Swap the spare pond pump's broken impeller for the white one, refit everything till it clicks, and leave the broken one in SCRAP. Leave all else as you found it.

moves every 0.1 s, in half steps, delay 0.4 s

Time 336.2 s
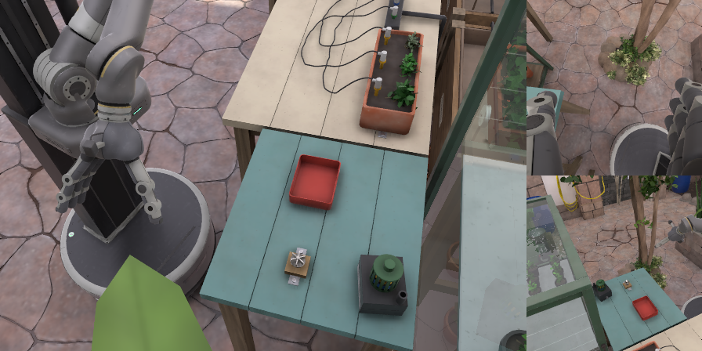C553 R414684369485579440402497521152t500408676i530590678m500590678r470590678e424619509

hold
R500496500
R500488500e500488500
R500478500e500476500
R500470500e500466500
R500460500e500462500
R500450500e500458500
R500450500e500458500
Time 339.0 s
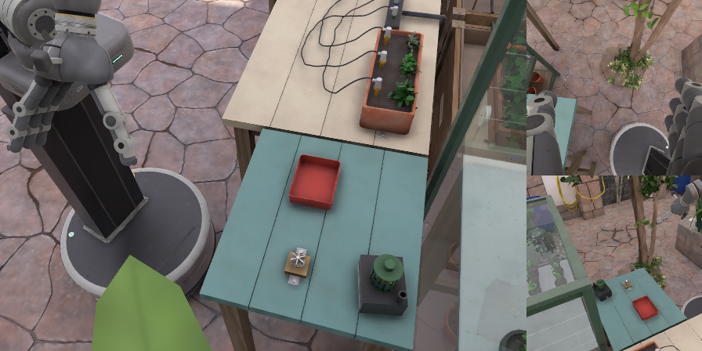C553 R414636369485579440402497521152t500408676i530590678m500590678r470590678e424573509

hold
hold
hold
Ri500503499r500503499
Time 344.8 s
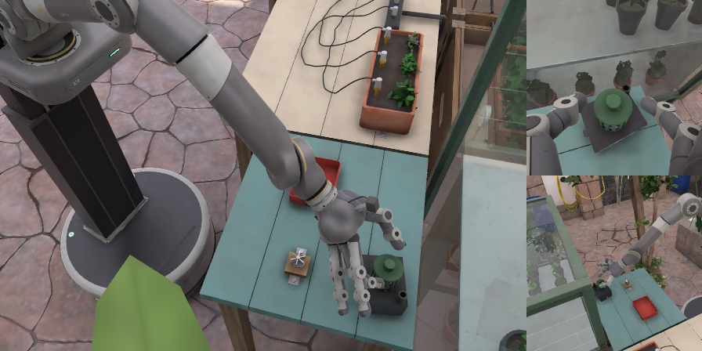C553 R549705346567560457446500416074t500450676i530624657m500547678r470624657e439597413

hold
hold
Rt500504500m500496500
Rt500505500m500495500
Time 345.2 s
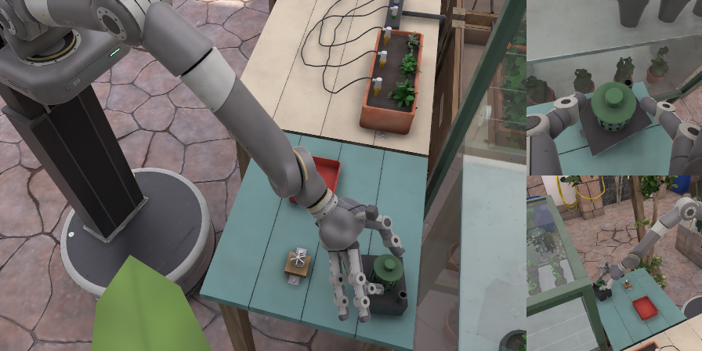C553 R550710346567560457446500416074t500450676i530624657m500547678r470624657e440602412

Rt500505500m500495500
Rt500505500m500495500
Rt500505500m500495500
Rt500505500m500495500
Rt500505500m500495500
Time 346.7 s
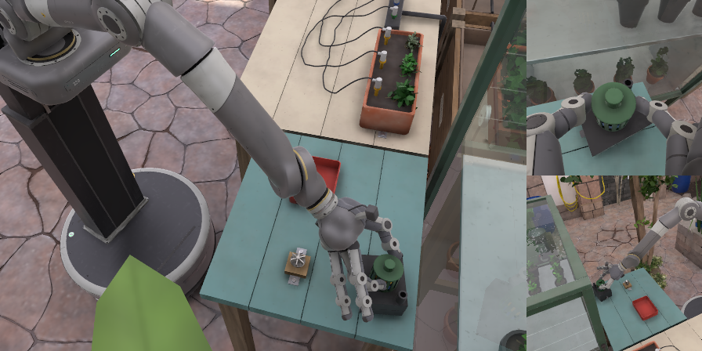C553 R550710346567560457446500416052t500461675i530618663m500536678r470618663e440602412

Ri500492505r500492505
Ri500492505r500492505
R497494502
R498480504
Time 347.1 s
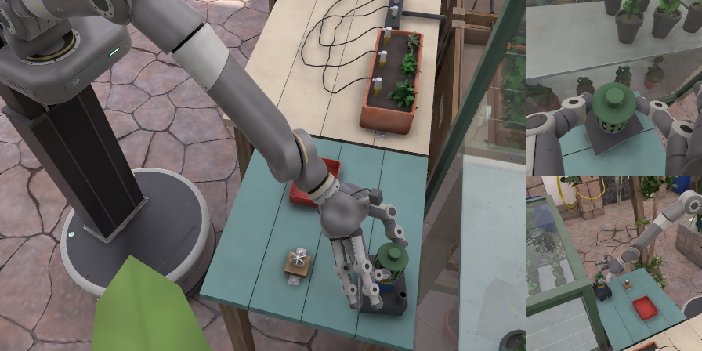C553 R549697346567560457446500416051t500461675i530608669m500536678r470608669e438593414

R499468511500498500500
R489474541499496498500
R479492571499492498500e491458527
R477514591497490500500e496466528
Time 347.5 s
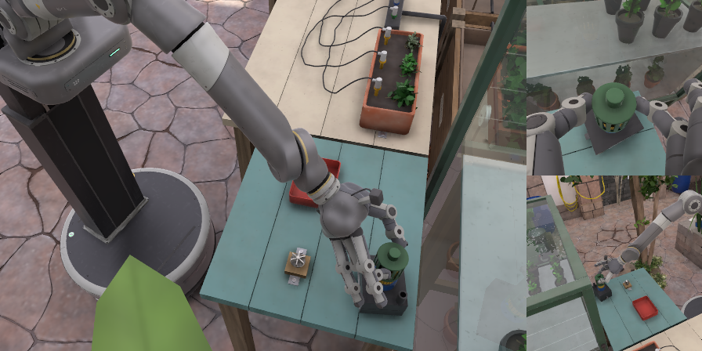C553 R550697346567560457446500416051t500461675i530599675m500536678r470599675e437593414

R476532597496490498500e499478521
R475544592498492497500
R478552583498492497500
R485564562499492498500
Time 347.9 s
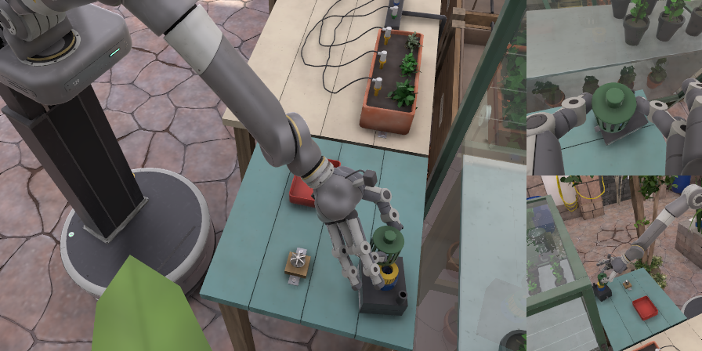C553 R547692355569559459449500414051t500461675i530598675m500536678r470598675e435585418

R491578537
R494586515500498500500
R499582506
R500566500
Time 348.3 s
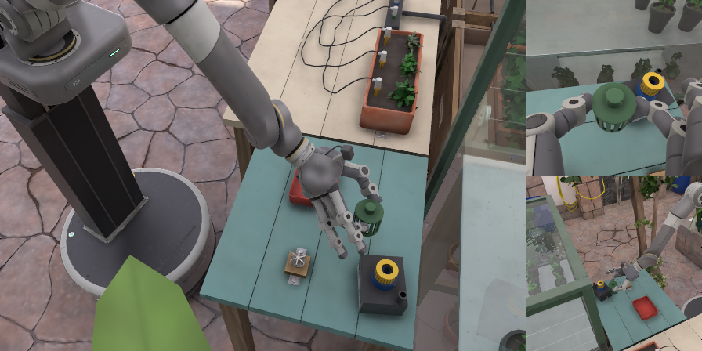C553 R542701375573557462455498411051t500461675i530598676m500536678r470598676e436583422

R499544498
R497522500
hold
hold
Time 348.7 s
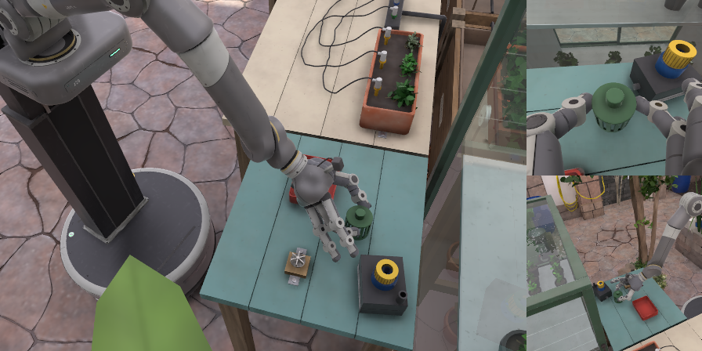C553 R541719380574557463457498410051t500461675i530598676m500536678r470598676e441595419

Rt500526493m500461486
R500500500501500502500t500509498m500486497
Rt500499500m500501500
Rt500498500m500502500
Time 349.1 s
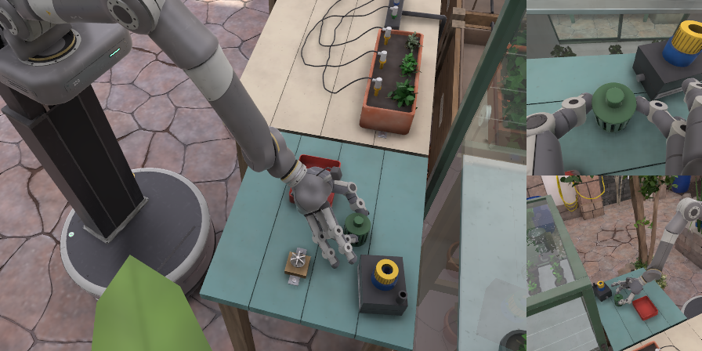C553 R541725380574556463457498410051t500461675i530598676m500536678r470598676e443600417

Rt500497500m500502500
R500496500t500496500m500503500
R500484500t500495500i500513492m500505500r500513492
R500468497i500520487m500504500r500520487e497474512
R500448490t500498500i500520487r500520487e489458516
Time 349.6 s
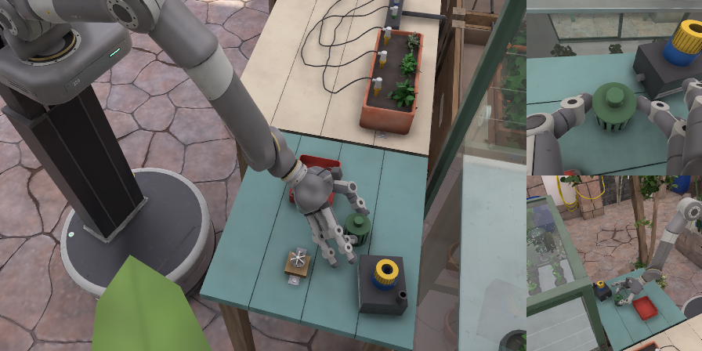C553 R541725380574557464457498410056t500459675i530598676m500539678r470598676e443600418

R504436482501502504500i500514489r500514489e481450512
R507438457502504509500i500508493r500508493e481458505
R510450434503504510500i500505495r500505495e485474497
R511468419503504510500e491496489
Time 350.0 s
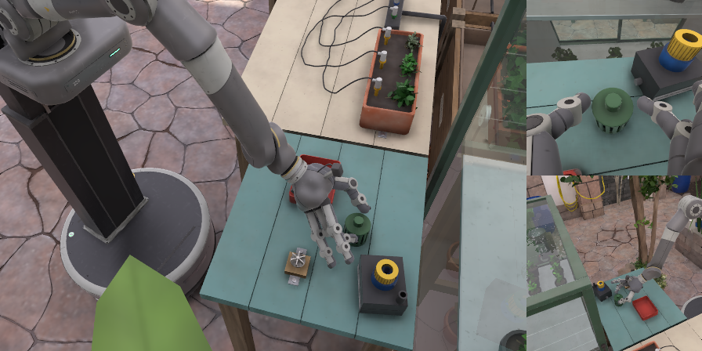C553 R541720380574557464457499410065t500455675i530612667m500543678r470612667e442597419

R513478415504506512500i500502498e497510487
R511484419504506512500r500501499
R510486431503504510500
R507490447500504507500r500501500
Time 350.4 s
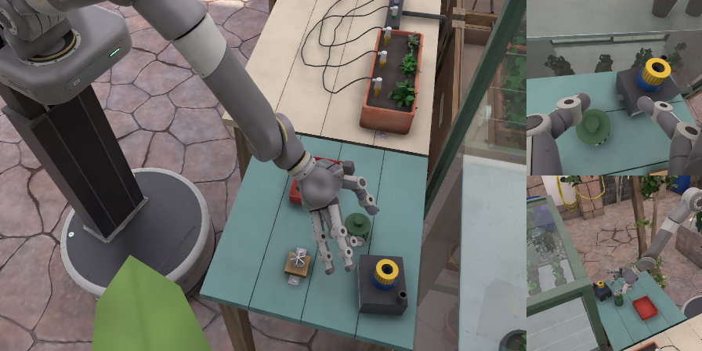C553 R542708369569562463455497411065t500455675i530623658m500543678r470623658e438588420

R503492465501504504500
R502496486
hold
hold
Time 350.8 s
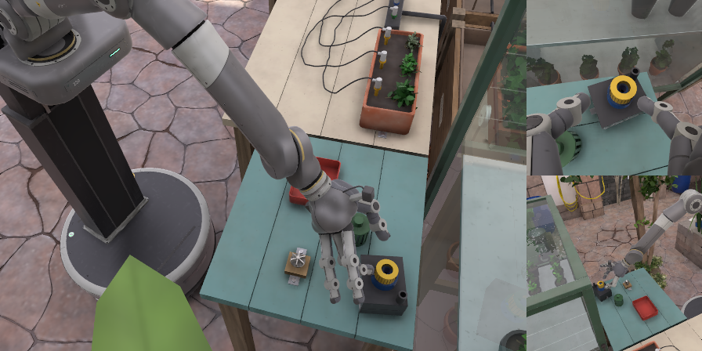C553 R545705352562568462451496413065t500455675i530624657m500543678r470624657e438592416

R500500500
R502502499
R509514495498502501500
R517530492500506500500
R520540493500506500500
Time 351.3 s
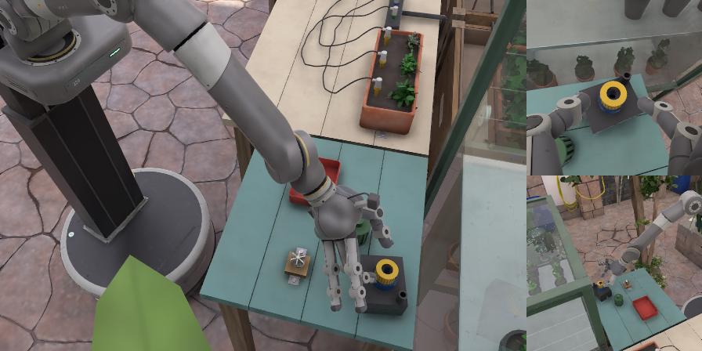C553 R545704349561569461450495413065t500455675i530624657m500543678r470625657e438593416

R517544489500506500500
R512538493
R508532497
R503516498
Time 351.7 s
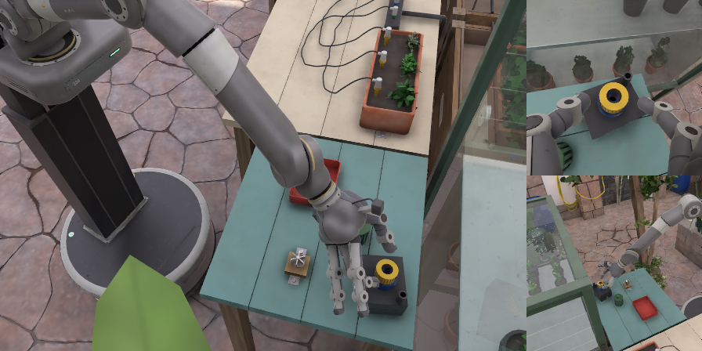C553 R548709347560570460448495415065t500455675i530624657m500543678r470625657e441597417

hold
hold
hold
R500502500t500504500m500496500
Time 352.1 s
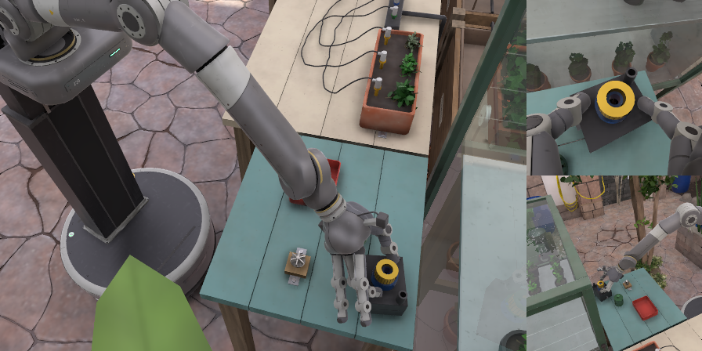C553 R550717346559570459446495416065t500455675i530624657m500543678r470625657e445606418

Rm500495500
Rt500505500m500495500
Rt500504500m500495500
Rt500504500m500495500
Rt500504500m500495500
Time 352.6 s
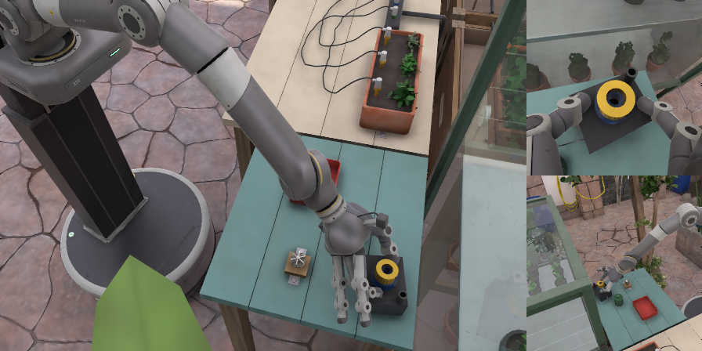C553 R550717346559569459446495416062t500456675i530624657m500542678r470625657e445607418

Rt500504500m500495500
Rt500504500m500495500
Rt500505499i500500501m500492498
Rt500517496i500497503m500473491r500496503
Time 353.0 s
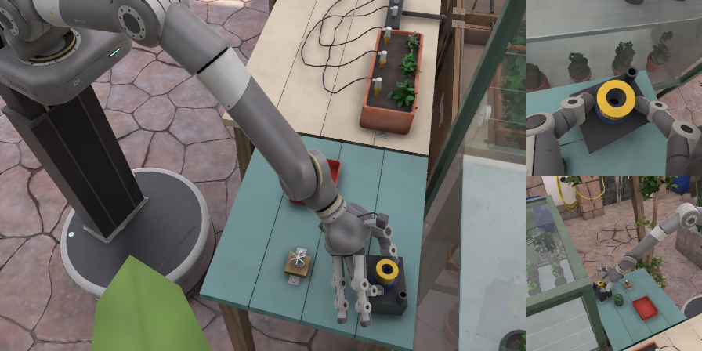C553 R550717346559569459446495416052t500460675i530624657m500536678r470625657e445607418

Rt500529490i500493506m500457481r500493506
R498500501t500532488i500491508m500452477r500492506
R498492501t500534488i500492506m500452477r500492506
R498450501t500533488i500494504r500492506
R498410501i500495503r500492505
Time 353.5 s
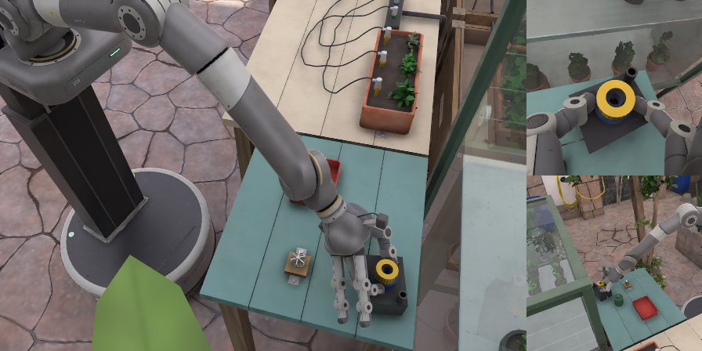C553 R550717346559569459446495416046t500463675i530623659m500532678r470622659e445607418

R497424502r500492505
R498478501i500502498r500492505
Rr500492505
Rr500492505
